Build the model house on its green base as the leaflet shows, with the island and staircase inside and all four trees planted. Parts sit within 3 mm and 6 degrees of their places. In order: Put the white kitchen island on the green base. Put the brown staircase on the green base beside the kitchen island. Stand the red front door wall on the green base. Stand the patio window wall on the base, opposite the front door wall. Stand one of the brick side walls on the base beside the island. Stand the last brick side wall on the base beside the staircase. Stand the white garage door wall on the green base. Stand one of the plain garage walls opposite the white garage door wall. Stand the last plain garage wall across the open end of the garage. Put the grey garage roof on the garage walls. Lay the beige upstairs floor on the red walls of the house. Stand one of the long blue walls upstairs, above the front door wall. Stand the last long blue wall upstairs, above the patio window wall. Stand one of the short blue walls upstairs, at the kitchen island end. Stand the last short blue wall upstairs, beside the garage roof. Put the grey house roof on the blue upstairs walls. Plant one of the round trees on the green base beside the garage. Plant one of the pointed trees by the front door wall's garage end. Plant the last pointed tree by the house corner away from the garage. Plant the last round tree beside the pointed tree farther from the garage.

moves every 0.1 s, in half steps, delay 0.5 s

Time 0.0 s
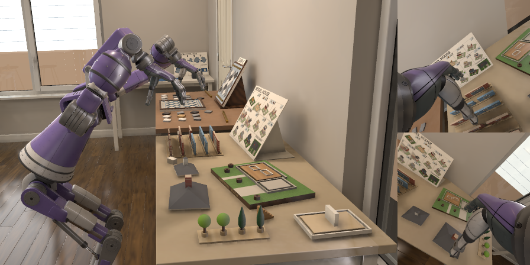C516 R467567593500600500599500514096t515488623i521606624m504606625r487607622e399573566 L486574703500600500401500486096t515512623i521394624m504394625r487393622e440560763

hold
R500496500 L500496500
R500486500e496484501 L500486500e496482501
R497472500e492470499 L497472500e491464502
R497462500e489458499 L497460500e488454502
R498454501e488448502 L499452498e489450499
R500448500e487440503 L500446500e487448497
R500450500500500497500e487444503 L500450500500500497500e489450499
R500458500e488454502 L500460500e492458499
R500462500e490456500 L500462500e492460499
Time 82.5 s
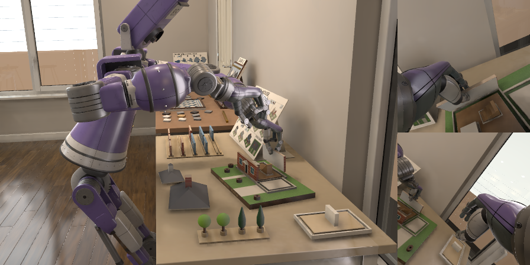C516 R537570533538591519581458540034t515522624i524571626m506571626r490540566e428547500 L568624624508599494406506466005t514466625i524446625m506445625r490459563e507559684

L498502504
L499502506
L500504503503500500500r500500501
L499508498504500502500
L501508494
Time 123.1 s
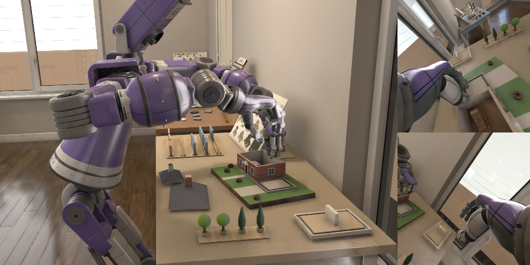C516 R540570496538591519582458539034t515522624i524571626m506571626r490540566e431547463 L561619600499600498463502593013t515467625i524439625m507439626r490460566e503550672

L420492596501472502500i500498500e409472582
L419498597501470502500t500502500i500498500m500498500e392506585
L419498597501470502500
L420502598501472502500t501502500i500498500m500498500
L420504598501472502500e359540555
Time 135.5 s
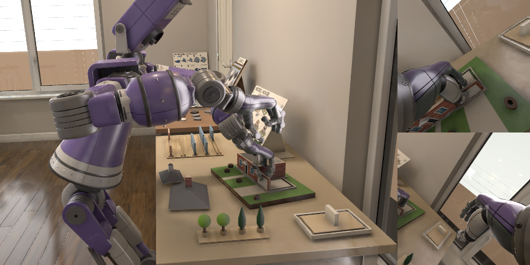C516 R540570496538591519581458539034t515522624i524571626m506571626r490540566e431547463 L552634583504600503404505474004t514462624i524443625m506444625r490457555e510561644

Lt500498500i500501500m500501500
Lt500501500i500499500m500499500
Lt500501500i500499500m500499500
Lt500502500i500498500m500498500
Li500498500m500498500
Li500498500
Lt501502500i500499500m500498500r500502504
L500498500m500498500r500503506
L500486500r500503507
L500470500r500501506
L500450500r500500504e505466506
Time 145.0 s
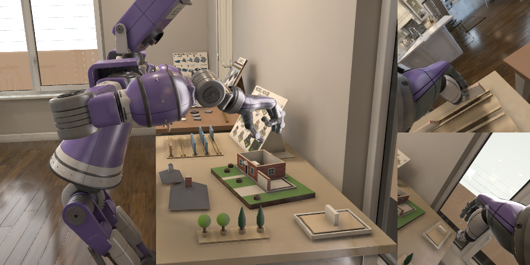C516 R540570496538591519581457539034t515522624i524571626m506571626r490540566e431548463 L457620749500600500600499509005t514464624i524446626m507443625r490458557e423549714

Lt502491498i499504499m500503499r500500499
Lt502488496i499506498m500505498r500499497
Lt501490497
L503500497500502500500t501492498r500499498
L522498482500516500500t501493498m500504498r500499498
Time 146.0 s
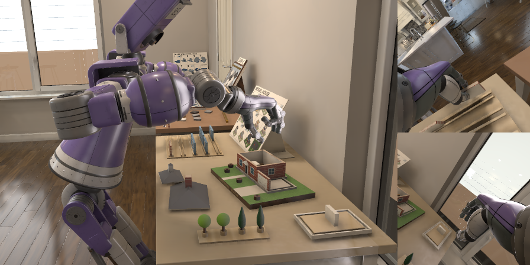C516 R540570496538591519581458539034t515522624i524571626m506571626r490540566e431548463 L457618749500600500600500507004t515464624i524446626m506444624r490457558e422549714

L586492428500564500500
L589492425502564499500t501495499i499503499
L589492422502566499500t500496499i499502499m500501499r500500502
L588492421499566498500t500497499r500501502e560498495
L585492418499562498500t500498499r500501503
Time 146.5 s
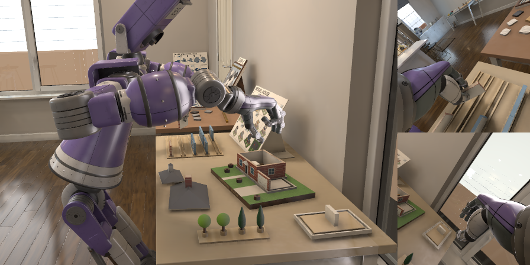C516 R540570496538591518582458539034t515522624i524571626m506571626r490540566e431548463 L480616731501600501587500451004t515465624i524446626m506444624r490457556e431549715

L587490417499562498500m500501500
L584494413499562498500t501495499
L583494412499562498500t501493498i500503499m500502499
L582492410499560498500t501492498m499503499r500499498e565496478
L579492410499556498500t501493498e567490474
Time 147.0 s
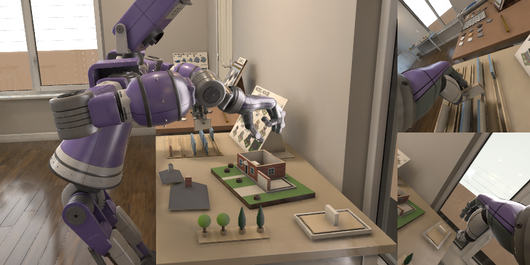C516 R540570496538591518582458539034t515522624i524571626m506571626r490540566e431548463 L502614713502600501548500412005t515465624i524446626m506444624r490458559e443550714

L578492409500554497500t501494499
L576492407499552498500t501495499
L574492404497550497500
L571494404497550497500t501496499m500502499e560494459
L565494403499546498500t501497499i499502499m500501499r500501501e559492455
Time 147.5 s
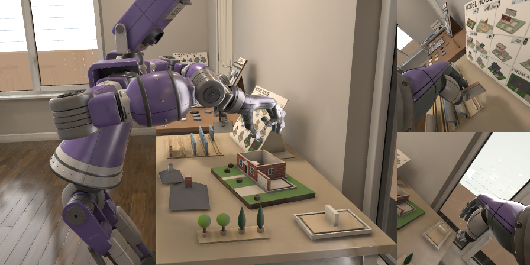C516 R540570496538591518582458539034t515522624i524571626m506571626r490540566e431548463 L525612688502600499492499400004t515465624i524446626m506444625r490458559e462550709

L563494400499544498500r500501502e558496451
L562494396499542498500t500498499i499502500m500501500e558498445
L559494395499538498500t500496499r500500502e554500443
L557494392499536498500t500494498i499503499m500502499e554500436
L552498393499532498500t501495499r500500499e548502432
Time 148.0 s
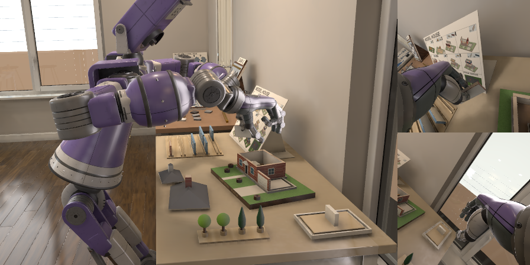C516 R540570496538591518582458539034t515522624i524571626m506571626r490540566e431548463 L545610662503600498446499416005t515465625i524446626m506444625r490458558e480549700

L548500391497528500500i500503499r500500499e546504427
L544500387497526500500e544504421
L539504386499522498500e542508412
L534506387499518498500t500496499e535510410
L528512398499512498500e526512415
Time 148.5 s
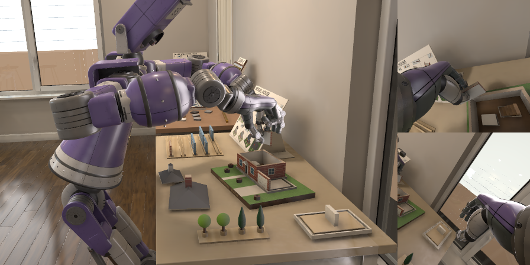C516 R540570496538591518582458539034t515522624i524571626m506571626r490540566e431548463 L561609633502600497419499441005t515465624i524446626m506444625r490459561e496548683

L522516410499508498500t500497499m500501500r500500501e520514420
L514522437499504498500i499502499e512516439
L507526461499502498500r500500502
L503516482
L500506497
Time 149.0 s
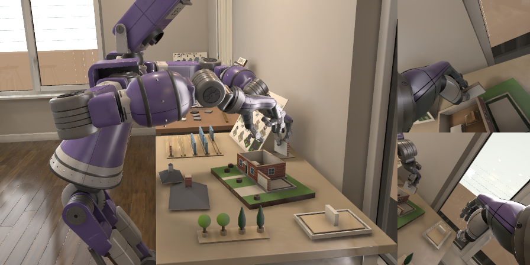C516 R540570496538591518582458539034t515522624i524571626m506571626r490540566e431548463 L573610600500600495408498461005t515465624i524446626m506444624r490459560e509550656

Lt501496499m500502499
Lt501495499
L500500500r500500499
hold
Lt500496499
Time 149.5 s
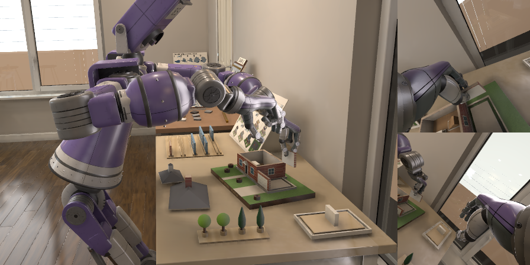C516 R540570496538591519582458539034t515522624i524571626m506571626r490540566e431548463 L575614590501600495407499463005t515465624i524446626m506444625r490459562e511553646

hold
Lt500497499
L498500501502500496500
L497502503505498493500r500500501
L497516503
L498530501502500499500t500496499
L500540503
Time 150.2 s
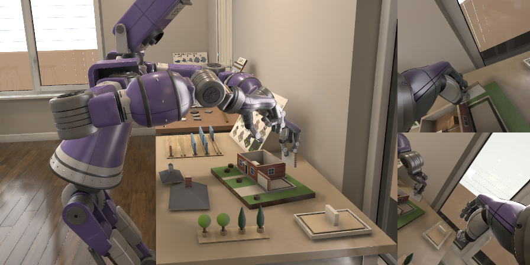C516 R540570496538591519582458539034t515522624i524571626m506571626r490540566e431548463 L575615590501600495407499463005t515465624i524446626m506444625r490459561e511553646

L500540500r500500499
L500540500
L498538501
L498534501e498514494
L500528500e499510493
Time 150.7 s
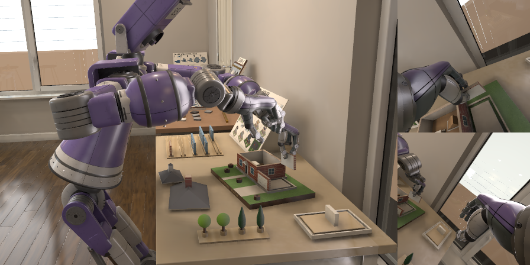C516 R540570496538591519582458539034t515522624i524571626m506571626r490540566e431548463 L575618591504600497408503462005t515465624i524446626m506444625r490459562e511555646

L500522500e499510496
L498516501
L500508503
hold
L499500506
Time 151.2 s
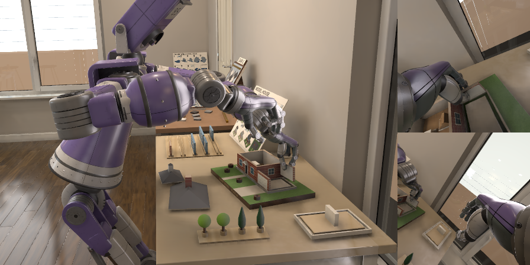C516 R540570496538591519582458539034t515522624i524571626m506571626r490540566e431548463 L575629591504600497408503462005t515465624i524446626m506444625r490459561e510561645

L499500506
L498504501503500500500
L500506497507500502500
L502506496507500502500
L502506496507500502500
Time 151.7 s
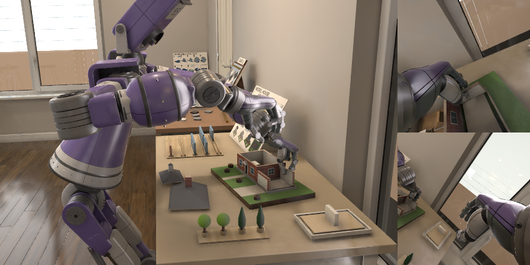C516 R540570496538591519581458539034t515522624i524571626m506571626r490540566e431548463 L575632591504600497408503462005t515465624i524446626m506444625r490459561e510563644

hold
L500502497504500502500
L500502497503500500500
hold
hold
